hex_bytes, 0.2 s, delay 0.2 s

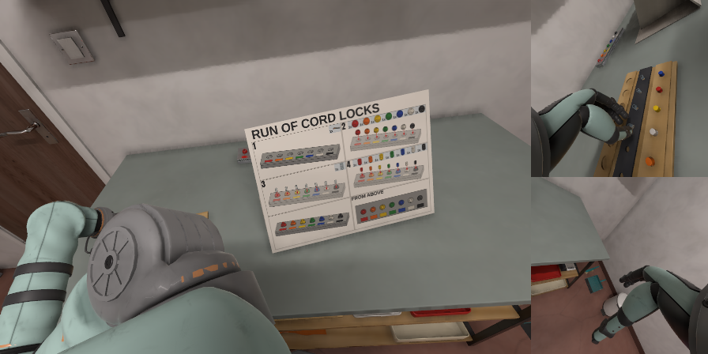R 408 239 -81, 0 100 0, 88 0 47, 81, tips 13 -10 103, 18 89 104, 3 90 105. L -362 475 330, 1 100 0, -49 0 -87, 12, tips 13 -27 104, 20 -52 105, 5 -52 105. Base. Head 62 39. Camera 517, -9 68 73, 99 13 0

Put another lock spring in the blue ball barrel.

8008008008008008000008008008008008008008008008008017F3801800800800D98800800800800800800800800800800800800800800
